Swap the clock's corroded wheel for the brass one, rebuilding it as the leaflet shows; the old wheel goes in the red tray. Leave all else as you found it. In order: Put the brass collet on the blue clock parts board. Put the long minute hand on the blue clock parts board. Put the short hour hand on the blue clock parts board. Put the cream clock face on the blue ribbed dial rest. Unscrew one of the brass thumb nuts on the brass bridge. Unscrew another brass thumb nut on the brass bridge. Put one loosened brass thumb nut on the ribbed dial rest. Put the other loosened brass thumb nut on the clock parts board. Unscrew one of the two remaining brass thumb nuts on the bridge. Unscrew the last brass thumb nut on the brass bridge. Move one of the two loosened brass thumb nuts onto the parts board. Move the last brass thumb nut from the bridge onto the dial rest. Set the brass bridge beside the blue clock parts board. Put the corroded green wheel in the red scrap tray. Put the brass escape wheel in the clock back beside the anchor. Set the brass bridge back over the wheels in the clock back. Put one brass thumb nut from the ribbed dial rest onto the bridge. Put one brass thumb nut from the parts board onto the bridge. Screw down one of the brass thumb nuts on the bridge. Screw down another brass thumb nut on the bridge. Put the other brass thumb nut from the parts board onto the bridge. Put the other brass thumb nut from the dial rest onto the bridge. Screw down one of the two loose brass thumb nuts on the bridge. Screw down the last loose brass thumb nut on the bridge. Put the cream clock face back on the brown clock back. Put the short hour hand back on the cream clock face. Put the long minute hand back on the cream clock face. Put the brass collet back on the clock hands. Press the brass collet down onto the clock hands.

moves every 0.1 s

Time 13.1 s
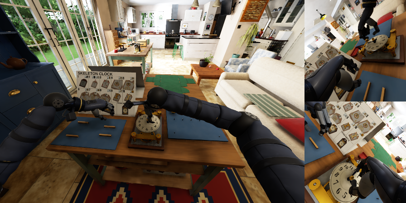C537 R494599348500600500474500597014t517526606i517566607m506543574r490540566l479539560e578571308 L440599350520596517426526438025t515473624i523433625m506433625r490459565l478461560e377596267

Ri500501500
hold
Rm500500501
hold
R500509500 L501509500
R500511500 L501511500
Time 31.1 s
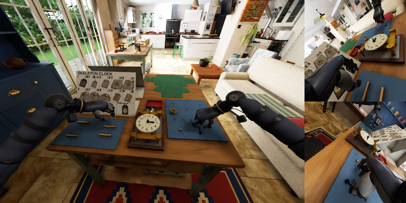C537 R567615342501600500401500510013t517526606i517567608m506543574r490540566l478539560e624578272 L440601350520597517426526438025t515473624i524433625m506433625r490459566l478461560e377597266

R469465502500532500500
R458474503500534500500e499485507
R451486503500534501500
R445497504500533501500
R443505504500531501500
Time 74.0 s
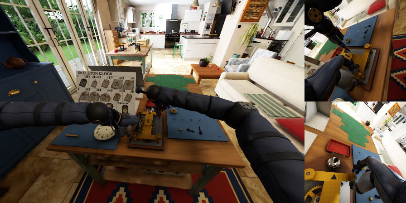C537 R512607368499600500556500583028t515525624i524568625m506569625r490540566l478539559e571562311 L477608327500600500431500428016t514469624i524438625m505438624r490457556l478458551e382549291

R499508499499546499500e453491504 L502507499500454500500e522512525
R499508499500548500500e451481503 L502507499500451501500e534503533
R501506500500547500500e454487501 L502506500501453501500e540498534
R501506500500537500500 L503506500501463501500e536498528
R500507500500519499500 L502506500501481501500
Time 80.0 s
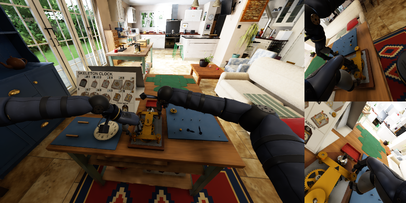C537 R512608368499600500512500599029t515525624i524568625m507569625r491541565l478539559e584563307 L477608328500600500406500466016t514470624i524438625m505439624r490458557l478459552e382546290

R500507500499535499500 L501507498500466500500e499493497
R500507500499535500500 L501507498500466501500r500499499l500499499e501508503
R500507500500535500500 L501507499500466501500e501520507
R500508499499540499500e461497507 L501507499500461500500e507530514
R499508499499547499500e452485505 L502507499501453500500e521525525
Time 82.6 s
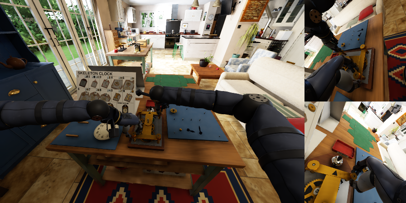C537 R512607368500600500535500594016t517531624i524562625m506562625r490540560l479539555e578554309 L477607327499600500416499446028t515475624i524431626m506432625r490460562l478460556e382547290

R501506500500463501500 L500507501500536499500
R501507500500463501500r500501497l500501498 L500507500500537500500r500500501
R501507500500461501500e526499489 L500507500500539500500r500500501l501500501
R501506500500458501500e522498490 L501507500500542500500
R501506500500457501500e515504493 L501508500500543500500
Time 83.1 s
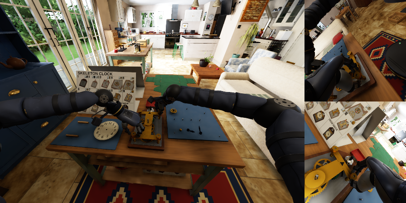C537 R512608368500600500466500594016t516531624i524562625m506563625r490542557l478540552e591555304 L477607328500600500401500511028t515475624i524431626m506432625r490460566l478460559e386552296

R501507500500458501500i498492497r500501499l500501499 L501507500500542500500l500501501
R501506500500459501500 L500507500500540500500
R501506500500459501500 L500507500500540501500
R501506501500458500500e484524506 L500508500500541501500e532501521
R501506501500457500500e473530509 L501507500500542501500e534498520
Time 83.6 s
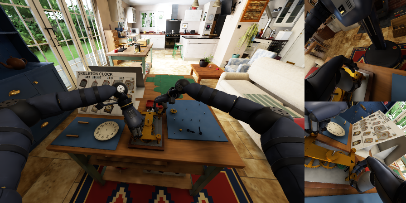C537 R512608368501600500407501537016t516531624i523562625m506563625r490543556l478541551e590564305 L477608328500600500442500582028t515475624i524431626m506432625r490460566l478461560e401556307

R501506500500457501500e464523512 L501507500501543501500e535498517
R501507500499456501500e457505513 L501507500501544500500e534498516
R501506500499465500500 L501507500500535501500
R501506500500482500500 L500507500500517501500
hold
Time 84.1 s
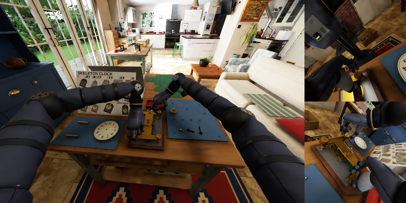C537 R512608368500600499403500476016t516531624i523562625m506563625r490543556l478541551e573568310 L478607328500600500501500600028t515475624i524431626m506432625r490460566l478461560e415555314

R500506499
hold
hold
R500506500t500508498i500496499m500495498 Lt500496500i499506499m500504500
R500506500500501500500t500499500i500500501m500499500 L500507500500499500500
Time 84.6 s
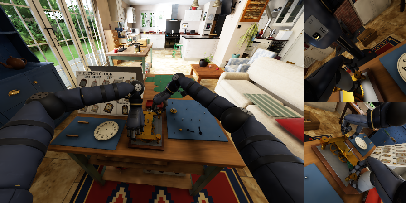C537 R512607368500600500403500474017t516531624i524563625m506563625r490543556l478541551e573568310 L477607328500600500502500600024t515473624i524434625m506434625r490460566l478461560e415555314

R500507500500503500500t500499500i500502500m500501500 L500507500500497500500t500496500i500506500m500504500
R501507500500507500500t500498500i500503500m500503500 L500507500500493500500t500496500i500501500m500504500
R501507500500516500500t500497500i500504500m500504500 L500507500500484500500i500499500m500504500
R500507500500526500500i500503500 L500508500500474500500t501498499i499503499m500501499
R500508499500536500500i500501500m500502500r500500501l500500501 L499508499500465500500t502491497i499507498m500503498r500500498l501500498e473499487
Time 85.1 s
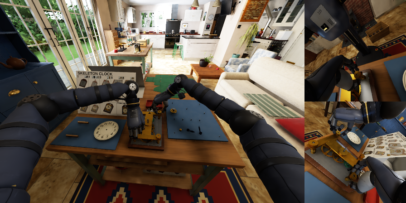C537 R512607368500600500400500504026t516527624i524567625m506568626r490543556l478541551e580569308 L477607328499600500472499596019t514470624i524436625m506437625r490460566l478461560e410556312

R500507499500543500500t500499500i500501500r500500503 L499507499500458499500t503485495i499510497m499507497r500500497e466497482
R500507499500545500500t500499500r500497505l500499504 L499507499500455499500t503483495r500500497l501500497e463498478
R499506499500544500500i500501500r500498506 L499507499500456499500i499509498r500500497e465499477
R499507499500543500500t499499500r500500504l501499506e511490496 L499507499500457500500r500500497l501500497e468497477
R499506499500544501500r500500504l501499504 L500507498500457500500m500506498r500500497e471493476
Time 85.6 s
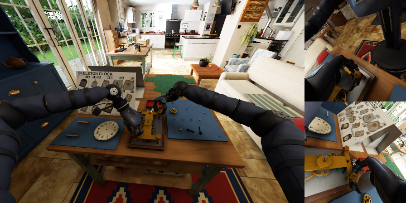C537 R512607368500600500434501575027t515526624i524568625m506568626r490541563l478540557e593565303 L477607328499600500411499546016t513469624i524437625m506438624r490460561l479461555e393554302

R500508499500545500500r500500502l501499504 L500507498500456500500i498509497r500500497l500500498e474491476
R499506500500545500500r500500502l500500502 L500507498500457499500t505483495r500499497l500500498e478485477
R499506500500542500500r500500502l500500501 L500507498501460499500e483483480
R500507500500538500500 L501507498501463499500r500499498l500499498e489485485
R500507500500536499500 L501507498500464500500e493485489
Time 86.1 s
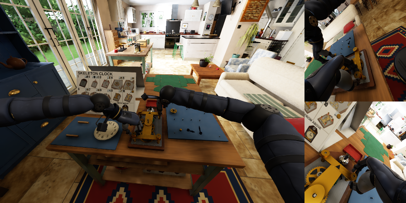C537 R512607368499600500503500600028t515525624i524568625m506568626r490541566l479539559e586562306 L477607328500600500403500474016t513469624i524438625m506439624r490459558l479460552e383547291

R500507500500536499500 L501507498500465500500e497489494
R500507500500536499500 L501507497500465500500r499499499l500499499e500502499
R501507500500536500500 L502507498500465500500e502516505
R500508500499538500500 L503507498501463500500e505526511
R499508499499544500500e456496505 L502507498501456501500r500498499l500499500e514528520
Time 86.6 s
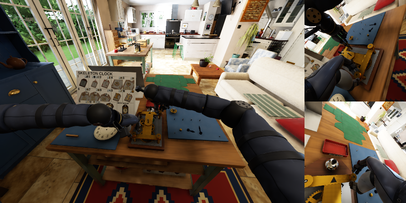C537 R512607368499600500566501575028t515525624i524568625m506568626r490541566l479539559e570562311 L477607328500600500441500420016t513469624i524438625m506439625r490458556l478459551e383551291

R499508499499550499500e449485504 L502507499500450500500e527518529
R501507500500551499500e449488501 L503507499500450500500
R501506500500546500500e453498498 L503507499501455500500e542495533
R501507499499529500500 L504507500501471501500
hold
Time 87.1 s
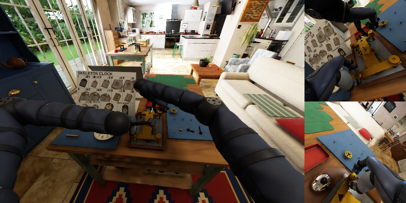C537 R512607368500600500599500513028t515525624i524568625m506568626r490541566l479539559e547558311 L477607327501600500507500400016t513469624i524438625m506439625r490457556l478458551e398554305

hold
hold
R501508500500500500500 Lt507483494
hold
Rt500504500i500495500m500494499 Lt504490498i499505499m500503499
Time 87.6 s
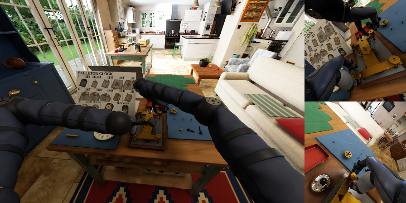C537 R512607368500600500599500512027t515526624i524568625m506568626r490541566l479539559e547559312 L477607327500600500509500400016t513469624i524437625m506438625r490457556l478458551e399554306

R501507500500499500500 Lt500499500i500501500m500501500
R501508500500498500500t500504500i500495500m500495500 L503507500500502500500t499501500i500499500m500499500
R501508500500496500500t500503500i500496500m500496500 L502507500500504500500t500502500i500497500m500497500
R500507500500490500500t501505499i499498499m500498499r500500499 L501507500500510501500t501503500i500496500m500497500
R500507500500480500500t501512497i499495498m500496498r500500497l500500498 L500507500500520501500t501503500m500497500
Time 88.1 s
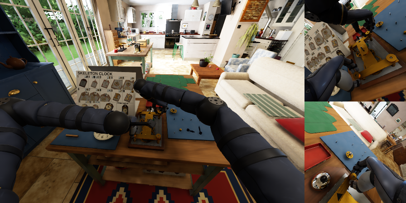C537 R512607368500600500598500520019t515528624i524563626m506562625r490541566l479539559e548558312 L477607327500600500501500400022t512472624i524434625m505435625r490457556l478458551e397554305

R501507501500468500500t501518494i499492497m499493496l501500497 L499507500500531500500i500498500
R501507500501456500500r500500497e544490500 L499507499500544500500t501501500m500498500r500502504l501502502e464499469
R501507500501451501500t500518495i499492498m500492498r500500497l501501497e549489497 L500507499500550500500t502501500i500499500m501498500r500501503l500501503e469485469
R502506500500454501500t500517495m500492497e545492495 L500507500500546499500i500499500r500502506l501502506e479475475
R501506500500459500500r500500497l500500498e539496493 L500506501500540499500i500499500r500500504e489479484
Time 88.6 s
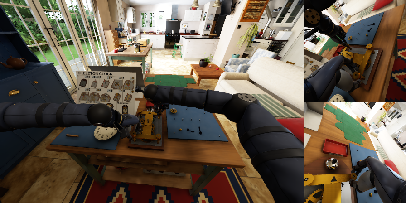C537 R512607368500600500553500585016t516530624i524562625m506562625r491540561l479540555e569555311 L477607327499600500428499430028t514475624i524432625m506432625r490459561l479461556e383549292

R501507500500462500500l500500498e536499492 L500506502500537499500r500500504l500500503
R501507500500463500500r499500497l500500498e534500491 L500507501500537499500r500500502l500500502e498498498
R501507500500463500500e532501490 L500507500500537499500r500500502l500500502e503506504
R501507500500463501500r500501498l500501498e529503490 L500507500500536500500e504509507
R501507500500461501500e527503490 L500507501500538500500r500501501e510511513
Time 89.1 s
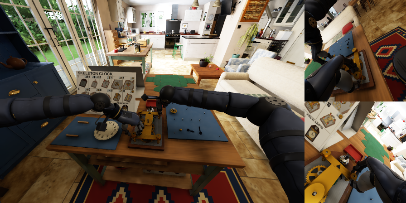C537 R512607368500600500487500599016t516531624i524562625m506562625r490541557l479541552e586555306 L477607328500600500400500490028t514475624i524431625m506432625r490459565l478461559e383548291

R501507500500459500500e523500490 L500507501500541500500r500501501e514511517
R501507500500457500500t499516495r499501499l500501499e517502492 L501508500500543500500r500501501e519512521
R501507500499458501500 L501507499500542500500e523508522
R501507500499459501500 L501507500500541500500e525507522
R501507500500459501500 L501507500500540500500e528504522
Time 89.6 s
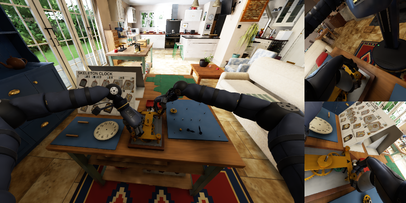C537 R512607368501600500422501562016t515531624i524562625m506563625r490542556l478542551e593558303 L477607328500600500421500562028t514475624i524431625m506432625r490460566l478461559e393554302

R501507501500459501500e489522505 L500508500500541500500e531502522
R501506501500458501500e478532508 L500508500500542501500e533501520
R501507501500456500500e468528511 L501507500500542501500e533501520
R501507500500456500500 L501507501500543501500e534500517
R501507500500459500500 L501507500500540501500e532497514
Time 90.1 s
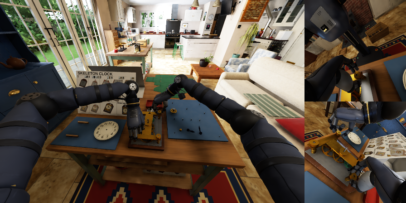C537 R512607368500600500400500496016t515531624i524562625m506563625r490542556l478542551e581569308 L477607328500600500480500598028t514475624i524431625m506432625r490460566l478461559e410554312

R501507500500475500500 L501508500500525500500
R501507499500491500500
R500507500 L499507500
R500507500
hold
Rt500511497i499494498m500493497r500501500 L500507500t501496500i500505500m500505500
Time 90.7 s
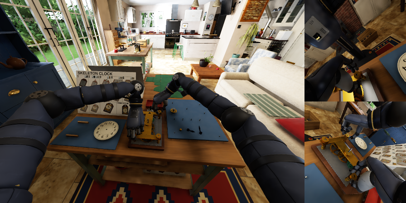C537 R512607368500600500403500474016t514531624i524562625m506563625r490542556l478542551e573567310 L477607328500600500502500600028t514475624i524431625m506432625r490460566l478461559e415554314

Rt500503499i500498499m500498499 L500507500501499501500
R501507500500502500500t500499500i500501500m500501500r500499500 Li500505500m500505500
R501507500500504500500t500498500i500502500m500502500r500499500 L500507499500497500500t500497500i500505500m500504500
R500507500500507500500t500497500i500503500m500503500 L500507500500492500500t500497500i500501500
R500507500500516500500t500496500i500504500m500503500 L500507500500483500500i500502499m500502499
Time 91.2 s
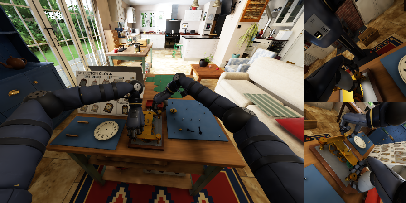C537 R512607368500600500402500480022t514528624i524565625m506566625r490541556l478542551e575568309 L477607328500600500496500600019t515471624i524437626m507437626r490460566l478461559e414554314

R500507500500527500500t500497500m500503500 L500507500500473500500t501490497i499505498m500505497r500499498l501500498
R501507499500537500500i500503500r500500503l500499503 L500507500500464500500t502484495i498509497m499508496r500500497e471500486
R500507499500543500500r500499503 L500507500501458499500t503483494i498509497r500500497l501500497e466499482
R499507499500545500500t501499500r500499507l501498506 L499507499501456499500t503483495i499510497m499509497r500500497e465496479
R499507499500544501500l500499504 L499507499500457499500t502487496i499509498m500507498r500500497l501500498
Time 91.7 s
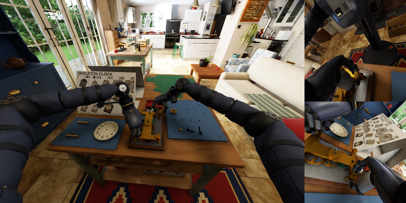C537 R512607368501600500411501545028t514526624i524569625m506569625r490540560l478540554e591567304 L477607328499600501435499576016t515469624i524437625m506439625r490460562l479461556e399554306

R499507499500542501500r500500504l500500503e511493495 L500507499500458499500t502488497i499508498m500505498r500500497l500500498
R499506499500542501500i499500500r500500502l500500502 L500507499500458500500t503486496m500506498r500500497l500500498
R499507499500544500500r500500502 L499507499500457500500t503483495i498509497m500507497l500500498
R500507500500545500500 L500507499500457499500r500499497l500499498e478486477
R500506501500542500500r500500501l501500501 L500507499501460499500l500499498e484480480
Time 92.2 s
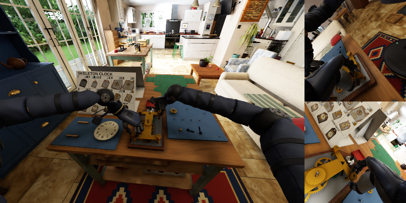C537 R512608367500600500462500592029t515525624i523569625m506569625r490540565l478540558e591564304 L477608328499600500401499515016t514470624i524438625m506439625r490460559l479460553e385550294

R500506501500537500500 L500507498501464500500e490481485
R500507500500535499500 L500507498500466500500r499499499l500499499e495485490
R500507500500535499500 L501507498500466500500
R499507500500535500500 L501507498500466500500e500498499
R499507499499535500500 L501507498500466501500t505482494r500498499e500514504
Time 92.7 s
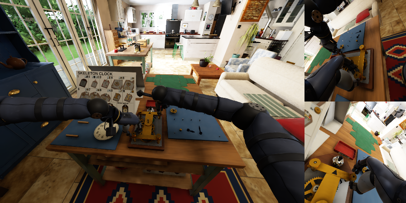C537 R512607368499600501534499594029t515525624i523569625m506569625r490540566l479540559e578562309 L477607327500600500416500446016t513470624i523438625m506439625r490458556l478459551e382543290

R500507499499535500500 L501507499500465501500e504525510
R500507499499542499500e459494506 L501507499501459501500e512529518
R500508499499550499500e450482506 L501507499501451500500e525521527
R500507500500551499500e448483502 L502507499501449500500e536508534
R500505501501547500500e452495499 L502507499501452501500e541496535
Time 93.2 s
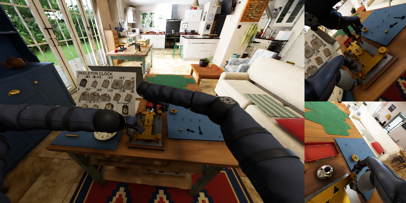C537 R512607368500600500588500548029t515525624i523569625m506569625r490540566l479540559e555558312 L477607327501600500471500404016t514469624i523438625m506439625r490457556l478459551e391553300

R501507499500532500500e466503498 L503507499501467501500e534493525
R501508499500514500500
R501507499 L502506500500497501500
hold
Ri500499500m500498500 Lt504485496i499509497
